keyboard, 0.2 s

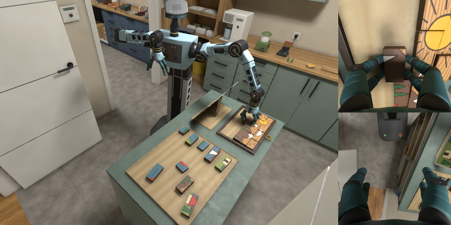R -67 617 1134, 0 100 0, 89 0 -46, 112, tips 19 -66 131, 19 66 131, -19 66 131, -19 -66 131. L 573 893 945, 3 100 -4, 73 -5 -68, 41, tips 18 28 131, 19 -29 131, -19 -28 131, -19 29 131. Base. Camera 1787, 1 66 75, 100 -2 0

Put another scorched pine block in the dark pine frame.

L> d4 r2 s3 k3 l3 z5 thumb 0 4 0 index 0 -5 1 middle 0 -5 1 ring 0 5 1
